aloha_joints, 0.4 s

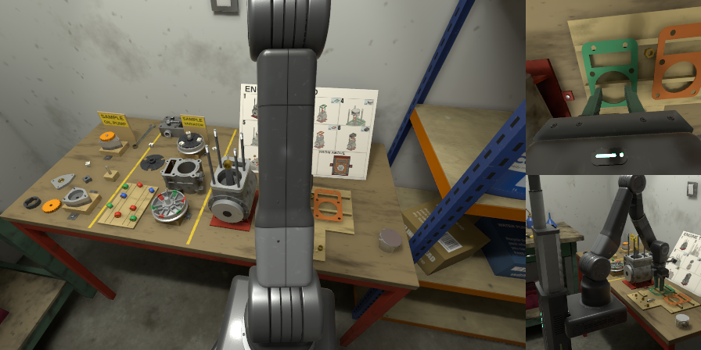R joints -10 38 112 0 30 -169, 430 -2 861, 0 0 -100, -2 -100 0, 41. Torso joints 474. Base. Head 9 46. Camera -89 12 1517, 69 10 -72, 15 -99 0
[-0.174, 0.671, 1.953, -0.004, 0.519, -2.943, 0.37, 0.474, 0.000, 0.000, 0.000, 0.151, 0.800]

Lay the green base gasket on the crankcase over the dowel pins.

[-0.175, 0.707, 1.957, -0.004, 0.478, -2.942, 0.37, 0.474, 0.000, 0.000, 0.000, 0.148, 0.798]
